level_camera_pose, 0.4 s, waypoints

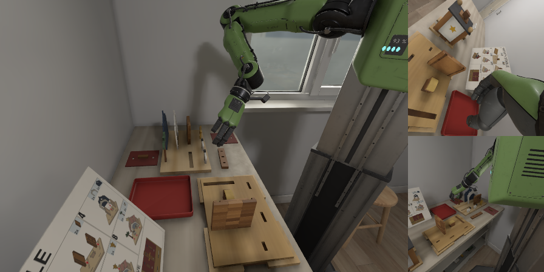R 60 301 515, -40 90 14, -26 3 -97, 32, tips 15 23 124, 24 71 126, 7 70 125, -10 41 66. Base. Camera 536, 2 50 87, 100 -4 0
R515575379460590514474503403032t500500500i500500500m500500500r500500500 B500500500

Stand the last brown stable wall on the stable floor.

R499588404468587538437511423032
